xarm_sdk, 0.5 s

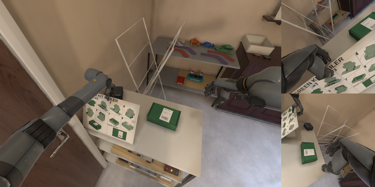R 521 -335 1245, 6 2 -100, 92 39 6, 39, tips 17 19 123, 26 75 124, 6 75 124, -15 75 121. L 690 201 1068, -20 8 -98, -90 37 22, 31, tips 17 -23 124, 26 -70 125, 6 -70 125, -15 -70 121. Base. Head 0 46. Camera 131 0 1676, 70 0 -72, 0 -100 0
right.set_servo_cartesian([520.8, -335.4, 1244.9, 176.4, 0.2, 112.8])
right.set_gripper_position(349)
right.move_thumb(16.9, 19.0, 123.4)
right.move_index(26.1, 74.6, 124.3)
right.move_middle(5.6, 75.1, 124.3)
right.move_ring(-15.1, 75.1, 121.2)
left.set_servo_cartesian([690.4, 201.2, 1067.6, 167.5, -0.3, -112.5])
left.set_gripper_position(273)
left.move_thumb(16.6, -23.1, 123.8)
left.move_index(25.7, -70.5, 124.7)
left.move_middle(5.6, -70.4, 124.9)
left.move_ring(-14.7, -70.3, 120.7)
base.move(0.0, 0.0, 0.0)
head.move(0.1, 45.8)

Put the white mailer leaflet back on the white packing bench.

right.set_servo_cartesian([520.7, -335.5, 1244.9, 176.4, 0.2, 112.8])
right.set_gripper_position(850)
right.move_thumb(16.8, -13.3, 121.7)
right.move_index(28.6, 106.0, 123.7)
right.move_middle(5.6, 107.2, 124.6)
right.move_ring(-17.4, 103.7, 121.4)
left.set_servo_cartesian([685.9, 178.6, 1147.8, 170.3, -0.7, -112.2])
left.set_gripper_position(509)
left.move_thumb(16.5, -7.3, 123.8)
left.move_index(27.2, -85.6, 124.7)
left.move_middle(5.6, -86.5, 124.9)
left.move_ring(-16.2, -86.5, 120.8)
base.move(0.1, 0.0, 0.0)
